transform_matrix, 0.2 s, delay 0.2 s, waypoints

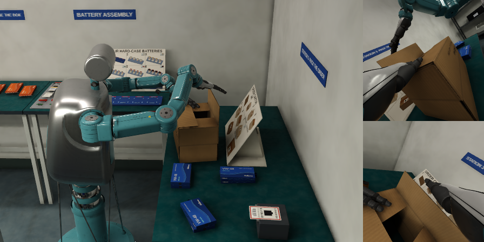R 631 54 273, 5 17 -98, 95 28 10, 29, tips 56 104 74, 27 143 97, 4 153 102. L 550 207 139, 13 -41 -90, -52 75 -42, 31, tips 57 -104 74, 27 -143 97, 4 -155 101. Base. Camera 221 -1725 1066, 14 88 -45, 99 -16 -1
right matrix: -0.292 0.955 0.054 0.631 0.945 0.279 0.172 0.054 0.149 0.101 -0.984 0.273; gripper: 0.029; thumb: 0.056 0.104 0.074; index: 0.027 0.143 0.097; middle: 0.004 0.153 0.102
left matrix: -0.843 -0.521 0.134 0.550 -0.525 0.745 -0.410 0.207 0.114 -0.417 -0.902 0.139; gripper: 0.031; thumb: 0.057 -0.104 0.074; index: 0.027 -0.143 0.097; middle: 0.004 -0.155 0.101
base: 0.000 0.000 0.000

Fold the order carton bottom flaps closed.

right matrix: -0.293 0.955 0.054 0.616 0.944 0.280 0.174 0.056 0.151 0.102 -0.983 0.248; index: 0.026 0.143 0.098
left matrix: -0.845 -0.520 0.124 0.549 -0.522 0.755 -0.396 0.208 0.112 -0.399 -0.910 0.135; gripper: 0.026; thumb: 0.055 -0.104 0.075; index: 0.027 -0.140 0.100; middle: 0.005 -0.153 0.103
